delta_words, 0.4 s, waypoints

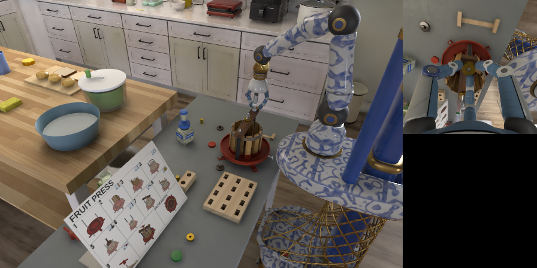R 245 705 1128, -1 100 1, 66 1 -75, 27, tips 0 -24 147, 18 10 146, -18 10 146. Base. Camera 1703, -1 61 79, 100 1 0

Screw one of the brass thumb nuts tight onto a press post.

R right 0 tipaway 0 close 4t500501500i498499500m503498500 B500500500
